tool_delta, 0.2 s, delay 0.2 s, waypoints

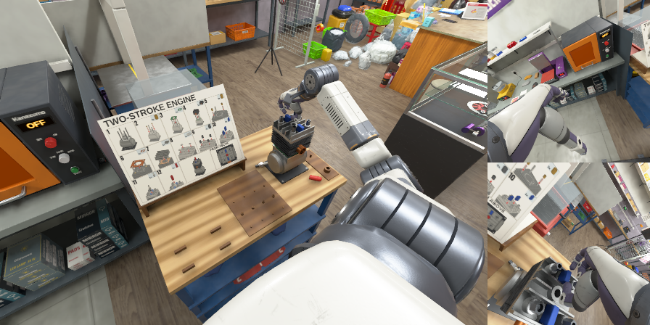R 169 480 681, 13 99 8, -55 0 83, 16, tips 16 26 105, 17 70 107, 7 44 65, -10 42 57, -22 41 52. L -575 210 -156, 12 98 12, 70 0 -71, 96, tips 15 12 123, 21 -106 124, 4 -106 125, -13 -107 122, -28 -104 102. Base. Head -44 47. Camera 725, 0 73 68, 100 0 0

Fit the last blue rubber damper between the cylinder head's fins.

R500501492500517502499t500499501i500500500m500499508r500497506l501499505 L500500501500500500500 E502500
